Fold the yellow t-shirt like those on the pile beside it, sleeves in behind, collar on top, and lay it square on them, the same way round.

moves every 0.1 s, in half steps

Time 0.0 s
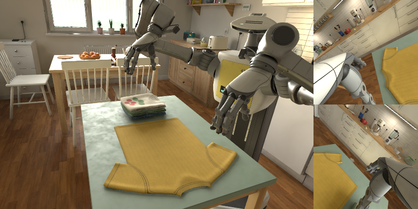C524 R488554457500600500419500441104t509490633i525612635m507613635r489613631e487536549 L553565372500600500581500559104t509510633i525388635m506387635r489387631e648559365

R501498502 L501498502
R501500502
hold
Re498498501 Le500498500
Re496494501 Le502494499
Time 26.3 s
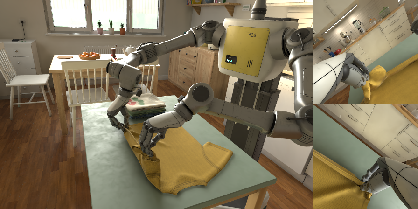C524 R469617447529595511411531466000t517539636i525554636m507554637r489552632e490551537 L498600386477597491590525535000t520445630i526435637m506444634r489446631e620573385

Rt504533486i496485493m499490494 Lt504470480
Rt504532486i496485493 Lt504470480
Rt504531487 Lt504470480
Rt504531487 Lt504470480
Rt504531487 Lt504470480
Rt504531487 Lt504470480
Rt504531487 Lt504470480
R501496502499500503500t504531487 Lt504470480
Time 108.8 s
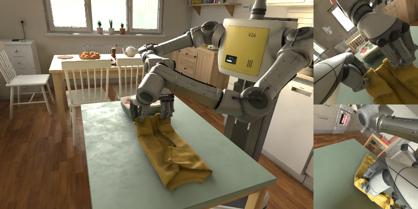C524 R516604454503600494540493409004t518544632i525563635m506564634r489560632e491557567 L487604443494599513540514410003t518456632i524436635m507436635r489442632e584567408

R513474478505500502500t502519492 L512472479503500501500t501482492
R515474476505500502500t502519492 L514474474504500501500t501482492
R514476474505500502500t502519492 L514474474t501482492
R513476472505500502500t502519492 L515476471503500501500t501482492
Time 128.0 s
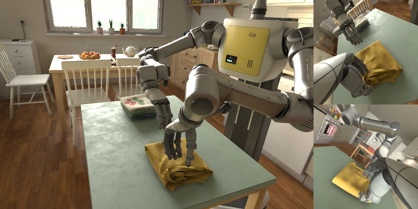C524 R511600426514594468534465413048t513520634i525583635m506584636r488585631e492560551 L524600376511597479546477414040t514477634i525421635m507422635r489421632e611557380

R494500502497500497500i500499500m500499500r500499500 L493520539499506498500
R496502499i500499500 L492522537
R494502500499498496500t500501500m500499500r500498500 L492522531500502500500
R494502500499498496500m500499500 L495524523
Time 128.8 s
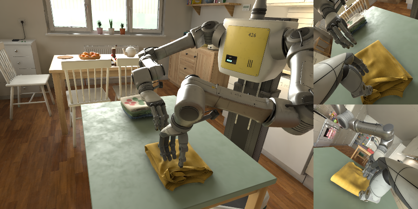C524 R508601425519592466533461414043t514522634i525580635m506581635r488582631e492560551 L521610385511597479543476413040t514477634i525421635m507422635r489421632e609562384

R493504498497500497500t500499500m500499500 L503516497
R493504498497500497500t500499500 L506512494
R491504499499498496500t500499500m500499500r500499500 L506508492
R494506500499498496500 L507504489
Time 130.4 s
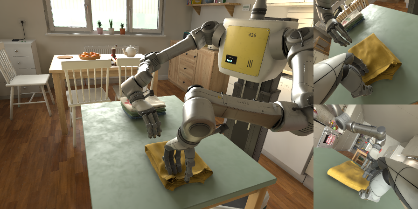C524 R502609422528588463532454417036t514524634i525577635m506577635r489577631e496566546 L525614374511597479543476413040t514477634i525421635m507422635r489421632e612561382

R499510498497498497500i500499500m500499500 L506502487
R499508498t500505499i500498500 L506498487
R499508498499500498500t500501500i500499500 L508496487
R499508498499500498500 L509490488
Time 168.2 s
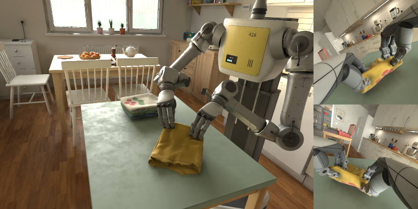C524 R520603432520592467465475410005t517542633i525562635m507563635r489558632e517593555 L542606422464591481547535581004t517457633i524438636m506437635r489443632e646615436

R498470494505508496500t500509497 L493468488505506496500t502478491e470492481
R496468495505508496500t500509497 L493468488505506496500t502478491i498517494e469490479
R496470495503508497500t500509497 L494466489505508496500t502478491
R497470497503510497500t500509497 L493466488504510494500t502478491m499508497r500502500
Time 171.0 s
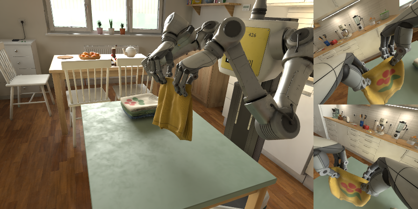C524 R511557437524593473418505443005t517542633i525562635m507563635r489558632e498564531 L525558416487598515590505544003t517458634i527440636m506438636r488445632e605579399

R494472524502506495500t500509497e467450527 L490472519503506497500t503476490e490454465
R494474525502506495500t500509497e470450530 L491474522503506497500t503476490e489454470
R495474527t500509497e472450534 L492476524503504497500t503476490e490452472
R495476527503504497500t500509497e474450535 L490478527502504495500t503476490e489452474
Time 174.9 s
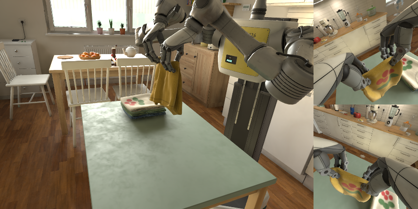C524 R505543463536591478414522454005t517542633i525562635m507563635r489558632e484532563 L517545442505597525593487533003t517458634i527440636m507438636r488445632e594537383

R503496508t500509497 L503498508t503475489
R503496514501500497500t500509497 L502496512501500497500t503475489
R502498518t500509497 L502496516t503475489
R501498521502500495500t500509497 L501498521501500497500t503475489e491484503
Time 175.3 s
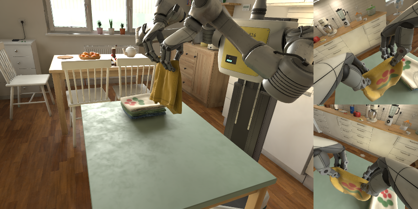C524 R506543466537590478415524454005t517542633i525562635m507563635r489558632e484532565 L517545444506596526593485533003t517458634i527440636m507438636r488445632e593536384

R500498523t500509497 L501500527503500497500t503475489e492474501
R499496528502500495500t500509497 L502496529502500495500t503475489e487472505
R501498532502500495500t500509497 L501496532502500495500t503475489e483484511
R502498535502500495500t500509497 L501496533502500495500t503475489
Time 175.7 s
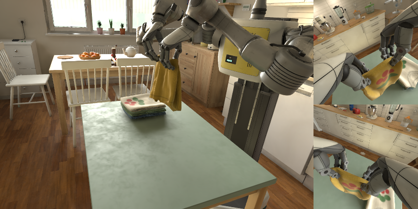C524 R505543471540589479415528454005t517542633i525562635m507563635r489558632e485531571 L516545450509596527593482533003t517458634i527440636m507438636r488445632e590531385

R502498535502500495500t500509497 L502500535502500495500t503475489
R501498538504500494500t500509497 L502498540502502495500t503475489e476488517
R502498540504500494500t500509497 L502498542504502494500t503475489e483474511
R502496542504500494500t500509497 L502498542504500494500t503475489e481468513
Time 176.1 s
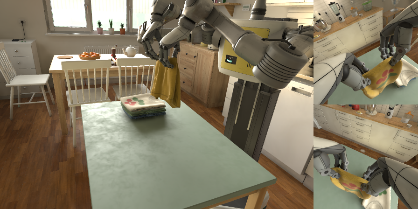C524 R505543479544588481416532455005t517542633i525562635m507563635r489558632e487530579 L516545458513595529592477532003t517458634i527440636m507438636r488445632e585528388

R502496542502500495500t500509497 L504498541502500495500t503475489e480480516
R505500543502500495500t500509497 L505498543503500497500t503475489
R505500543502500495500t500509497 L505498543503500497500t503475489
R503498544504500494500t500509497 L505498543502500495500t503475489
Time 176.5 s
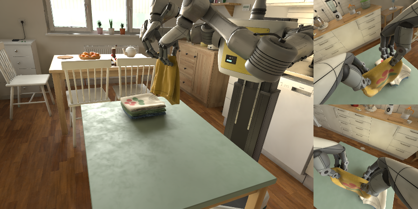C524 R505543490547586483418536456005t517542633i525562635m507563635r489558632e490528589 L516545468517594531591473532003t517458634i527440636m507438636r488445632e581525392

R505498543t500509497 L505498543502500495500t503475489
R505500543502500495500t500509497 L507500542502500495500t503475489
R506500540504500494500t500509497 L507500542504500494500t503475489
R506500540504500494500t500509497 L507500542504500494500t503475489
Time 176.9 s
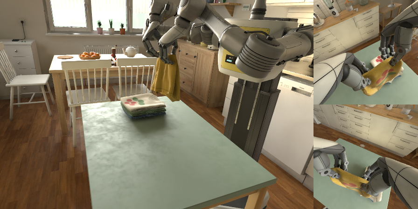C524 R506543499551585485419540457005t517542633i525562635m507563635r489558632e494526599 L517545478521592533590469531003t517458634i527440636m507438636r488445632e575524398

R506500540504498494500t500509497 L506500540504500494500t503475489r500501500e479490525
R506502540504500494500t501509497 L507502538502500495500t503475489e488474513
R507502538504500494500t501509497 L507504538502500495500t503475489e486472515
R507504536502500493500t501509497 L507502536504500494500t503475489e484484521
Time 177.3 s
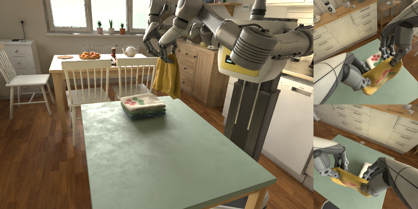C524 R506544507554583487421545458005t517542633i525562635m507563635r489558632e498523608 L518546486525591535588464531003t517458634i527440636m507438636r488445632e572520402

R506506534502500495500t501509497 L508504533504500494500t503475489
R506506534504500494500t501510497i499494498m500496498 L508506533502500495500t503475489
R507506531504500494500t501509497 L507508531502500495500t503475489
R506508530502500495500t501509497 L506508530503500497500t503475489
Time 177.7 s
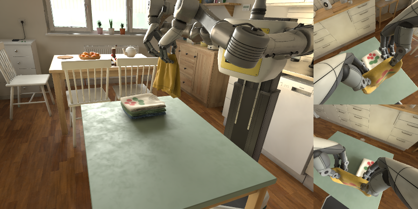C524 R507546514558581489423549459005t517541634i524562635m507562635r489558632e504520616 L519548493528589537587460530003t517458634i527440636m507438636r488445632e569520406

R506510528502500495500t501509497 L508510527503500497500t503475489
R506510523503500497500t501509497 L506510523503500497500t503475489
R506510521503500497500t501509497 L506512521502500495500t503475489
R507514519503500497500t501509497 L505514519t503475489
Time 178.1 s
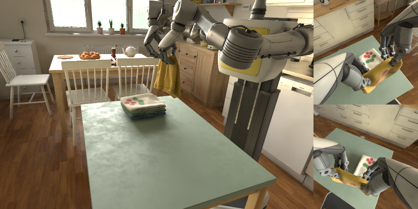C524 R508548520560579490425552460005t517541634i524562635m507562635r489558632e509517621 L520551498531587538585457529003t517458634i527440636m507438636r488445632e566522410

R504514518503500497500t501509497 L504514518503502497500t503475489
R504516516501500497500t501509497 L505514515503502497500t503475489i495516494
R503516514501500497500t501509497 L504516511t503475489
R504516511501500497500t501509497 L503516509501500497500t503475489r500501499
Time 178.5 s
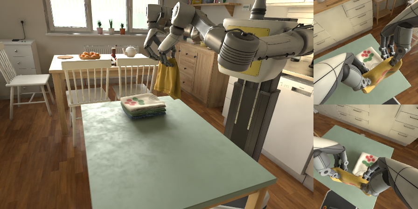C524 R508552522562578491426554460005t517541634i524562635m507562635r489558632e512517624 L520554501533586539585455528003t517458634i527440636m507438635r488445632e565524412

R503516509501500497500t501509497 L503516509t503474489
R505516507501500497500t501509497 L503516508501500497500t503474489
R505514507503500497500t501509497 L504514505501500497500t503474489r500501500
R504512505t501509497 L503512503501500497500t503474489
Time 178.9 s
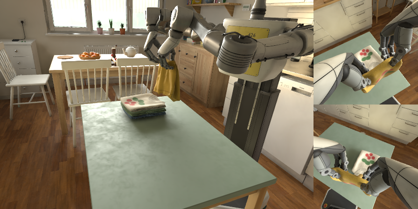C524 R508556524564577492427556461005t517541634i524562635m507562635r489558632e513518626 L520558503535585540584453528003t517458634i526440636m507439635r488445632e565526413

R503512503t501509497 L503510503501500497500t503474489
R503510501501502497500t501509497 L503510501t503474489m499509496
R503506501t501509497 L503506501502500499500t503474489
R503502501500500500500t501509497 L502504499t503474489
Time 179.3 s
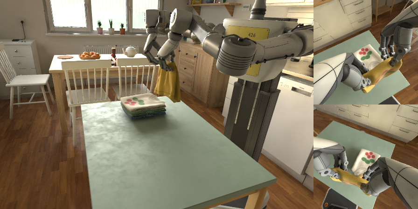C524 R508558525565576492428558462005t517541634i524562635m507562635r489558632e513519626 L520560504536584540583451527003t517459634i526440636m506439635r488446632e565528413

R503500501t501509497 Lt503474489
Rt501509497 Lt503474489
Rt501509497 Lt503474489
Rt501509497 Lt503474489
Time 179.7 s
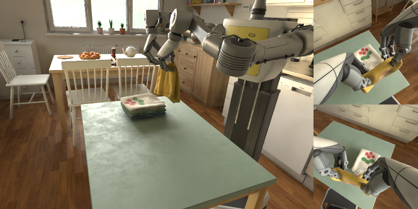C524 R508558525564576492428557461005t517541634i524562635m507562635r489558632e513519626 L520560503536584540583451527003t517459634i526440636m506439635r488446632e565528413

Rt501509497 Lt503474489
Rt501509497 Lt503474489
Rt501509497 Lt503474489
Rt501509497 L504498499t503474489
Rt501509497 Lt503474489
Rt501509497 Lt503474489
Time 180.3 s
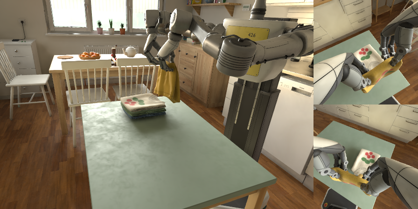C524 R508558525564576492428557461005t517541634i524562635m507562635r489558632e513519626 L520560503536584541583451527003t517459634i526440636m506439635r488446632e565528413

Rt501509497 L504498501t503474489
Rt501509497 Lt503474489
Rt501509497 Lt503474489
R504500499t501509497 L504500499t503474489
R502502499t501509497 Lt503474489
R502504499t501509497 L501504497t503474489
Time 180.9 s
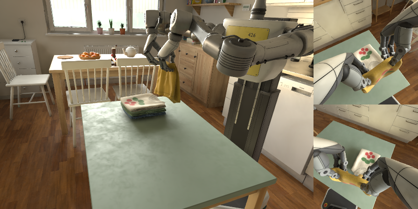C524 R508559525564576492428557461005t517541634i524562635m507562635r489558632e513519626 L520560503536584540583451527003t517459634i526440636m506439635r488446632e565529413

R502506499t501509497 L499506498t503474489
R501508497t501509497 L500508500t503474489
R499510498t501509497 L502510499t503474489
R499512498t501509497 L499512498t503474489
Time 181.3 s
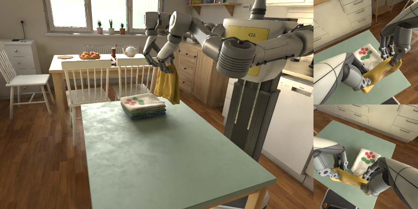C524 R508561524565576492428557461005t517541634i524562635m507562635r489558632e513521626 L519562503536584540583451527003t517459634i526440636m506439635r488446632e565530413

R499512496t501509497e494524496 L499512496t503474489
R497512497t501509497 L497512497t503474489
R495512498t501509497 L496512495t503474489
R494510496t501509497 L494512496t503474489
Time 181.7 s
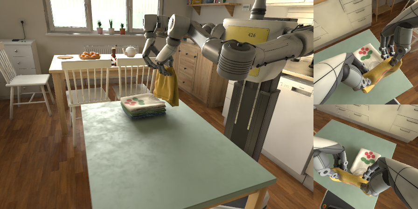C524 R506564524565576492428557461005t517541634i524562635m507562635r489558632e512524625 L518566502536584540583451527003t517459634i526440636m506439635r488446632e566532413

R494510494t501509497 L494510496501500497500t503474489
R494508494t501509497 L494510496t503474489
R492508494502500499500t501509497 L492508494t503474489
R492508494t501509497 L492508494t503474489
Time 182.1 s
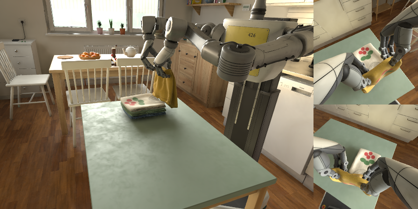C524 R504566523565576492428558462005t517541634i524562635m507562635r489558632e510527623 L516568501537583541582450527003t517459634i526440636m506439635r488446632e566533413

R492508494t501509497 L491508493t503474489
R492506494500500500500t501509497 L491508493t503474489
R491506493t501509497 L491506493t503474489
R489506493t501509497 L489506493502500499500t503474489
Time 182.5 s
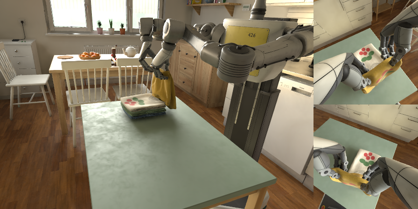C524 R501568521565575493428558462005t517541634i524562635m507562635r489558632e509529621 L513570500537583541582450527003t517459634i526440636m506439635r488446632e566534413

R489508493500500500500t501509497 L489508493t503474489
R489508493501500497500t501509497 L489508493t503474489
R489508493t501509497 L491508493499502498500t503474489
R489508493t501509497 L491508493t503474489
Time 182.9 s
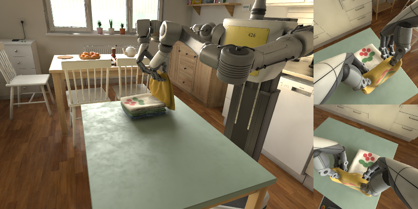C524 R499570520566574493429560462005t517541634i524562635m507562635r489558632e507532619 L511572499538583541582449526003t517459634i526440636m506439635r488446632e566535414

R491508493t501509497 L489508493t503474489
R491510493500500500500t501509497 L489510493502498499500t503474489
R491510493t501509497 L491510493t503474489
R489510493502500499500t501509497 L491510493t503474489
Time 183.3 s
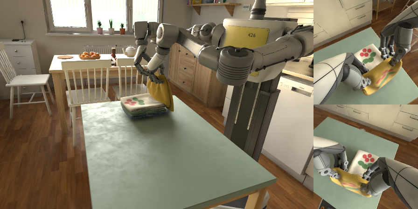C524 R496572519567574493429560462005t517541634i524562635m507562635r489558632e506535617 L508574497539582542581448526003t517459634i526440636m506439635r488446632e566536414

R489510493t501509497 L489512493500500500500t503474489
R489512493501500497500t501509497 L489512493t503474489
R489512493t501509497 L489512493501500497500t503474489
R489512493t501509497 L488512491t503474489
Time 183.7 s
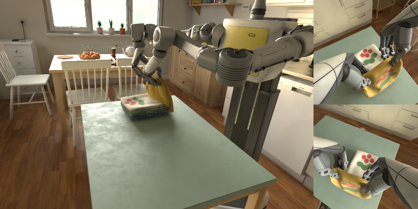C524 R493575517568573494430561462005t517541634i524562635m507562635r489558632e505537615 L505577496540581542581447526003t517459634i526440636m506439635r488446632e566537415

R489512493t501509497 L489512493t503474489
R488512491500500500500t501509497 L489512493500500500500t503474489
R488514491t501509497 L489514493t503474489
R489514493501500497500t501509497 L488514491501500497500t503474489
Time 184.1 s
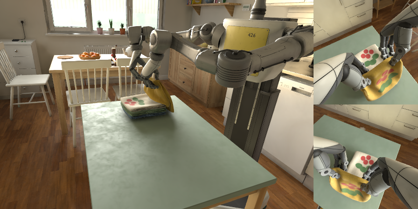C524 R490579515568573494431562462005t517541634i524562635m507562635r489558632e503540612 L502581494541581542580446526003t517459634i526440636m506439635r488446632e565538416

R489514493t501509497 L488514491t503474489
R489512493502502499500t501509497 L488512491t503474489
R489512493502502499500t501509497 L489512493502500499500t503474489
R489510493t501509497 L492510494t503474489
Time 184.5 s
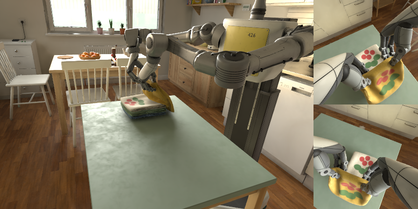C524 R487582514569572494432563464005t517541634i524562635m507562635r489558632e502543610 L499583493542580543579445525003t517459634i526440636m506439635r488446632e565540417

R491510493t501509497 L492510494t503474489
R494508496500500500500t501509497 L494508494499500498500t503474489
R497506497t501509497 L496506495t503474489
R497502497501500497500t501509497 L497502499t503474489
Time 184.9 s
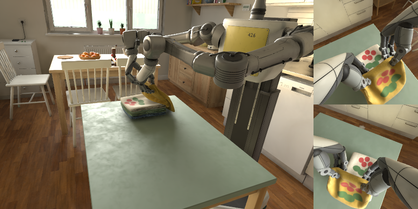C524 R485584513570571495432564464005t517541634i524562635m507562635r489558632e502544608 L497586492543579543579443525003t517459634i526440636m506439635r488446632e565540418

R499500498t501509497 L500502500t503474489
R501500497500500500500t501509497 Lt503474489
Rt501509497 Lt503474489
Rt501509497 Lt503474489
Rt501509497 Lt503474489
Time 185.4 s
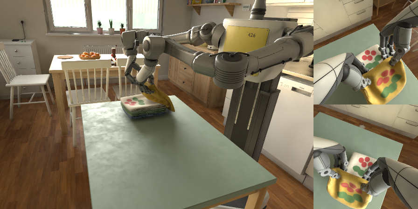C524 R485584513570571495433564464005t517541634i524562635m507562635r489558632e501545607 L497586492543579543579444525003t517459634i526440636m506439635r488446632e565541418

Rt501509497 Lt503474489
R500498500t501509497 L501498497t503474489
Rt501509497 L499498498502500499500t503474489
R497500499t501509497 L499500498502498499500t503474489
R497502499500498500500t501509497 L497502499t503474489
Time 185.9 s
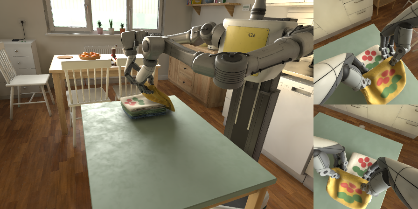C524 R484585513570571495433564464005t517541634i524562635m507562635r489558632e501545607 L496586492543579544578443525003t517459634i526440636m506439635r488446632e565541418

R496502499502498499500t501509497 L496504499t503474489
R493504498502498499500t501509497 L494506500502498499500t503474489
R489506500t501509497 L493506498t503474489
R489506500501498497500t501509497 L490506497501498497500t503474489
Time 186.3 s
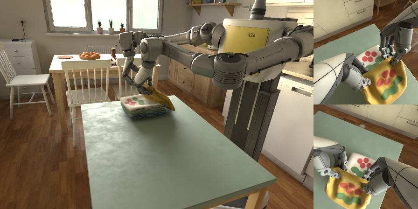C524 R482586513571570496434565463005t517541634i524562635m507562635r489558632e500546605 L494588491543578545578442525003t517459634i526440636m506439635r488446632e564541420

R489506498t501509497 L490506497t503474489
R488506496t501509497 L490508497500498500500t503474489
R488506496500498500500t501509497 L489508498500498500500t503474489
R489508498t501509497 L489508498t503474489
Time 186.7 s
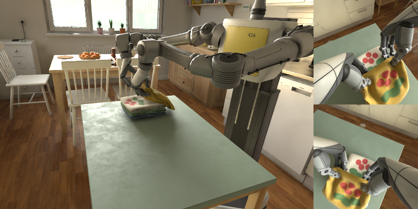C524 R479588512572569498435566462005t517541634i524562635m507562635r489558632e499547603 L491590491544577546577441526003t517459634i526440636m506439635r488446632e563542422

R489508498502498499500t501509497 L489508498502498499500t503474489
R488508496t501509497 L490508497t503474489
R488508496t501509497 L490508497t503474489
R488508496500500500500t501509497 L490508495499500498500t503474489
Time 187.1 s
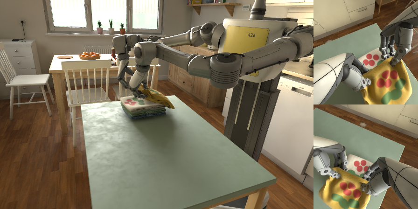C524 R476590511572569499436567463005t517541634i524562635m507562635r489558632e499548601 L488592490544577547576441526003t517459634i526440636m506439635r488446632e562542424

R490506497499500498500t501509497 L490506497t503474489
R490506497t501509497 L490506497t503474489
R490506495502500499500t501509497 L492506494502500499500t503474489
R492506494t501509497 L494506494t503474489
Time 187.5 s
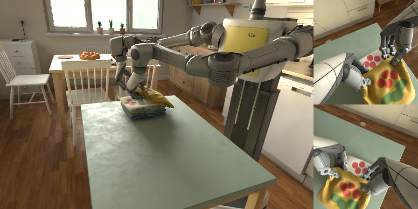C524 R473592511573568499437568463005t517541634i524562635m507562635r489558632e498549598 L486594490545576547575439526003t517459634i526440636m506439635r488446632e561542427

R494506494t501509497 L494506494t503474489
R492506494500500500500t501509497 L492506496500498500500t503474489
R492504494t501509497 L492506496t503474489
R492504494501502497500t501509497 L494506494500500500500t503474489
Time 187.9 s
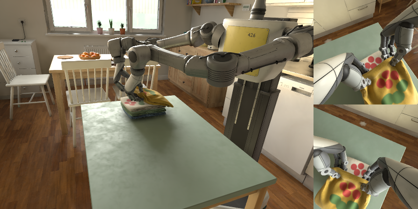C524 R471594510574568499437568463005t517541634i524562635m507562635r489558632e497550596 L483596489545576548575439526003t517459634i526440636m506439635r488446632e561543429

R494506494t501509497 L494506494t503474489
R495506493t501509497 L494504494501500497500t503474489
R494504494t501509497 L494504494t503474489
R492504494t501509497 L494504494t503474489
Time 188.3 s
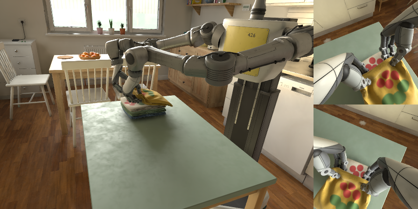C524 R469595508575567499438569464005t517541634i524562635m507562635r489558632e496551594 L481597487546575548574438525003t517459634i526440636m506439635r488446632e560542431

R494504494500500500500t501509497 L493504492t503474489
R494504494502500499500t501509497 L493504492500500500500t503474489
R494504494t501509497 L494504494t503474489
R494504494t501509497 L496504495502502499500t503474489
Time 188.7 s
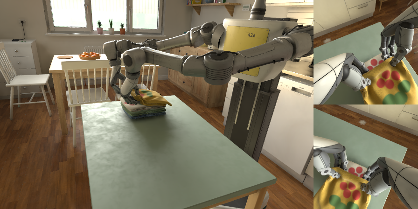C524 R467597507575566500438570464005t517541634i524562635m507562635r489558632e495552591 L479598486546574548574437525003t517459634i526440636m506439635r488446632e559542433

R495504493t501509497 L495504493t503474489e490488519
R495502493501500497500t501509497 L495504493t503474489e490484519
R495502493t501509497 L495502493499500498500t503474489e492480520
R495502493t501509497 L495502493t503474489e489484523
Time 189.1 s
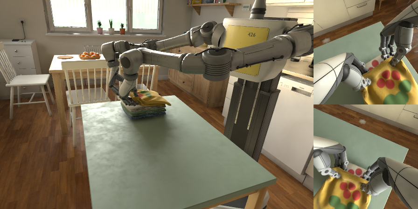C524 R465598506576565500439571465005t517541634i524562635m507562635r489558632e495552588 L478600485548574548573437524003t517459634i526440636m506439635r488446632e558539435

R496502495500502500500t501509497 L495500493502500499500t503474489e488486521
R495500498t501509497 L496500495t503474489e490490520
R497500497502502499500t501509497 L499500496500500500500t503474489e489488523
R499500496t501509497 L499500496t503474489e491488522
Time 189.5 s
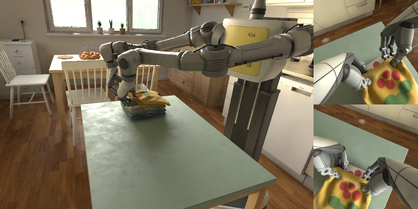C524 R464598505576565500439572466005t517541634i524562635m507562635r489558632e494553587 L476600484549573549573436524003t517459634i526440636m506439635r488446632e556537438

R499500496t501509497 L499500496500502500500t503474489e492488524
R499500496t501509497 L501500496t503474489e492490520
R499498498499500498500t501509497 L501498497500500500500t503474489e494490519
Rt501509497 Lt503474489e493494517
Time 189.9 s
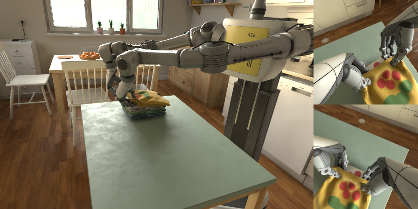C524 R463599505577564500440572466005t517541634i524562635m507562635r489558632e494553585 L475601483549572549573435523003t517459634i526440636m506439635r488446632e556534439

R504498499t501509497 Lt503474489
Rt501509497 Lt503474489
Rt501509497 Lt503474489
Rt501509497 Lt503474489
Rt501509497 Lt503474489
Rt501509497 Lt503474489
Rt501509497 Lt503474489
Rt501509497 L506496500t503474489
Rt501509497 Lt503474489
